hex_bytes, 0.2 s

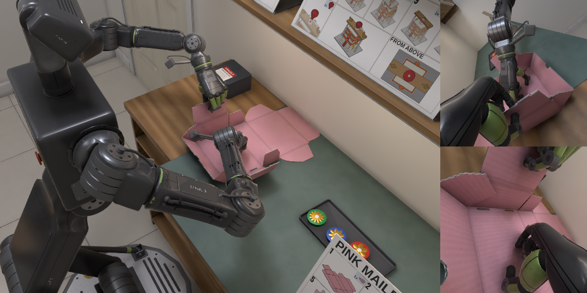R 20 1095 1016, 0 100 2, 25 -2 97, 21, tips 17 21 106, 17 72 108, 6 43 74, -10 40 66, -22 39 59. L -37 984 1121, 7 99 -11, -50 13 86, 0, tips 17 -33 108, 20 -47 107, 6 -47 64, -10 -43 57, -22 -41 51. Base. Camera 1893, -1 72 70, 100 1 0

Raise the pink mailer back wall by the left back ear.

800800800800800800B75800800800800800800800800800800800800800800800800800800800800800F7C7FF8428067F27BD81280080B80D800800800800800800800800800
